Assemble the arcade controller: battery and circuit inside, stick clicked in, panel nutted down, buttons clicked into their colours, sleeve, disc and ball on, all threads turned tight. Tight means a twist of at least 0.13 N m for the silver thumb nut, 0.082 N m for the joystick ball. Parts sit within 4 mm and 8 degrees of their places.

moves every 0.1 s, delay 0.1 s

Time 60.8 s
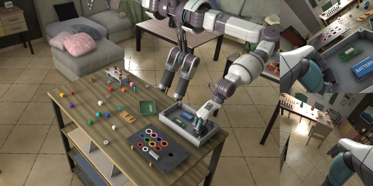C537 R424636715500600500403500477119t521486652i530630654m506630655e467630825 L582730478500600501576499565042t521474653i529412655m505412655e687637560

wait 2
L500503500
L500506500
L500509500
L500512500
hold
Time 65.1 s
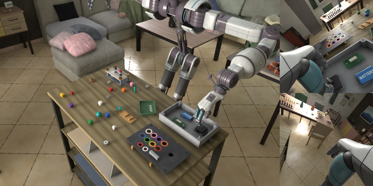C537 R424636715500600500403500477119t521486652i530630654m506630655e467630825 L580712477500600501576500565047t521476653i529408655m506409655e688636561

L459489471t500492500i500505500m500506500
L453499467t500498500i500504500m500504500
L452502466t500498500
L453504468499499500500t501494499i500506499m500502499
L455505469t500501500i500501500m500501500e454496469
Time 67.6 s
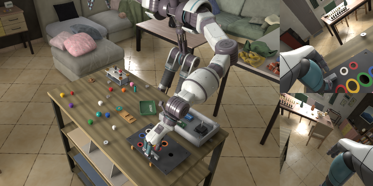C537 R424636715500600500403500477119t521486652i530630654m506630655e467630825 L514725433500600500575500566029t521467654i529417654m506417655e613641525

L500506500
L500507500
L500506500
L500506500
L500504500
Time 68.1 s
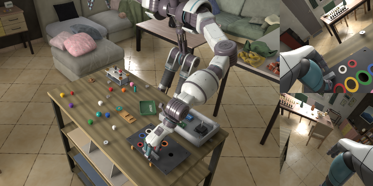C537 R424636715500600500403500477119t521486652i530630654m506630655e467630825 L514729433500600500576500565029t521467654i529417654m506417655e612643525

hold
hold
Lt500498500i500499501m500501500
Lt500495500i500502501m500504500
L501500500500499501500t500494500i500504500m500505500
Lt500494500i500507500m500505500
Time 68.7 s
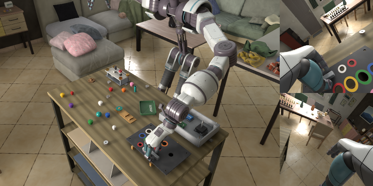C537 R424636715500600500403500477119t521486652i530630654m506630655e467630825 L514729433500600500576500565023t522463654i529419655m506420655e612643526

Lt500495500i500507500m500505500
Lt500495500i500506500m500505500
Lt500495500i500507500m500505500
Lt500494498i500505498m500502499
Lt502480493i500514495m500506497
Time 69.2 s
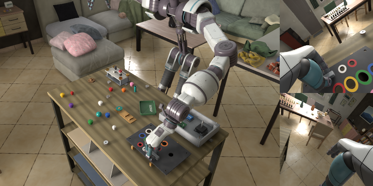C537 R424636715500600500403500477119t521486652i530630654m506630655e467630825 L514729432499600500575500566012t522458654i529426655m506425655e612643526

Lt504466485i500521490m500510494
Lt504463483i500524489m501512494
Lt504463483i499525489m501513494
L500496500
L500491500
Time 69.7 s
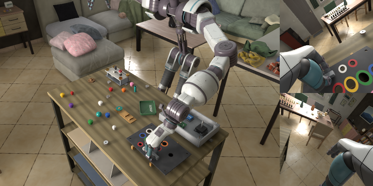C537 R424636715500600500403500477119t521486652i530630654m506630655e467630825 L514729433500600500575500566009t522456653i530427654m506426654e612643526

L500483500e502489500
L500476501
L504469505
L512469512
L520468518
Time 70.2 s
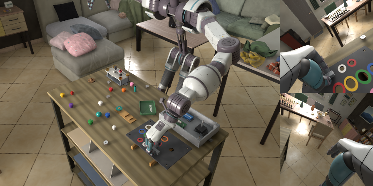C537 R423636715500600500403500477119t521486652i530630654m506630655e467630825 L516718434500600499575501566009t522456653i529427654m506426654e618637526

L527471525
L531478529
L533483532e549491514
L533487532
L534490533
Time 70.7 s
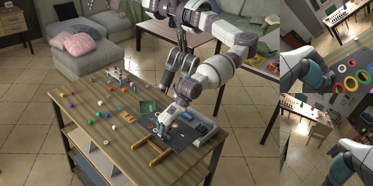C537 R424636715500600500403500477119t521486652i530630654m506630655e467630825 L531707448499600499575501566009t522456653i529427654m506426654e642632532

L535491533
L535492534
L535494534
L535496534
L534498533
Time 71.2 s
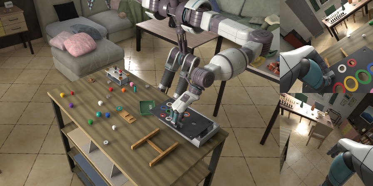C537 R424636715500600500403500477119t521486652i530630654m506630655e467630825 L548703464499600499575502566009t522456653i529427654m506426654e665634542

L533501531
L528505527
L523509522
L515513514
L507514507
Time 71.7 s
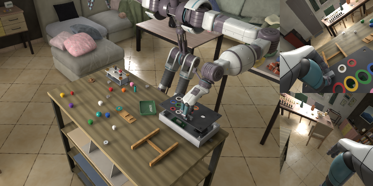C537 R424636715500600500403500477119t521486652i530630654m506630655e467630825 L562706476499600499575501566009t522456653i529427654m506426654e679635552

L501511502
hold
hold
hold
hold
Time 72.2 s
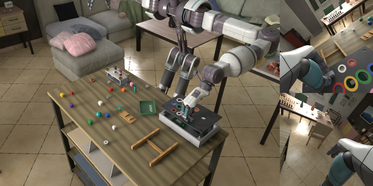C537 R424636715500600500403500477119t521486652i530630654m506630655e467630825 L562709477499600500575501566009t522456653i529427654m506426654e679635552

hold
L500503499502500500500
L500507499503501499500
L500512499503501499500
L499516499
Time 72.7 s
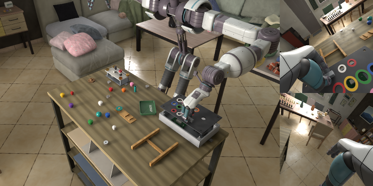C537 R424636715500600500403500477119t521486652i530630654m506630655e467630825 L562710477500600502576499565009t522456653i529427654m506426654e678635552

L499517500
L500515501
L501509500
L501504500
hold
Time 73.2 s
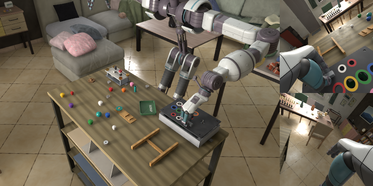C537 R424636715500600500403500477119t521486652i530630654m506630655e467630825 L562717477500600503576498565009t522456653i529427654m506426654e677636550

hold
L500500500
L499501500
L499503500
L500504500
L500505500
L500506500
